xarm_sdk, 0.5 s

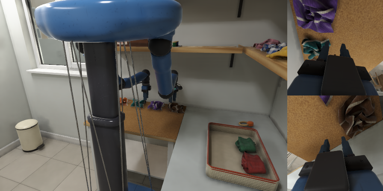R 590 -200 910, -1 0 -100, 89 -46 0, 41. L 601 40 902, 3 1 -100, -100 -3 -3, 38. Base. Camera -774 -432 1460, 88 32 -35, 33 -94 -2
right.set_servo_cartesian([589.8, -200.2, 910.4, -179.8, 0.3, 62.9])
right.set_gripper_position(373)
left.set_servo_cartesian([601.2, 40.5, 902.4, -178.4, 0.5, -88.5])
left.set_gripper_position(345)
base.move(0.0, 0.0, 0.0)

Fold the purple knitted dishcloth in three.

right.set_servo_cartesian([609.2, -164.3, 906.3, -179.7, 0.0, 82.7])
right.set_gripper_position(346)
left.set_servo_cartesian([604.1, 33.4, 901.7, -178.3, 0.5, -90.3])
base.move(0.0, 0.1, 0.0)
